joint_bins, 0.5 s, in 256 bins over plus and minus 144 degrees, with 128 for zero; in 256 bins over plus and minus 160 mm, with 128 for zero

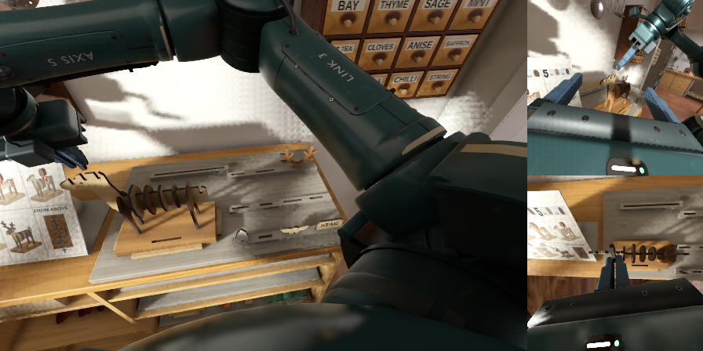R joints 110 6 -99 83 -97 88 93, 533 9 293, 44 -15 -89, -30 -95 1, 5. L joints 37 31 -6 72 -55 86 -72, 539 213 279, 12 -99 10, -99 -12 1, 110. Torso joints 429. Base. Head -40 44. Camera 93 -52 541, 56 -46 -69, -64 -77 0

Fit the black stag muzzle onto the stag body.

125 117 126 112 128 130 132 0 128 128 128 128 128 128 128 255 128 128 128 128 128 128
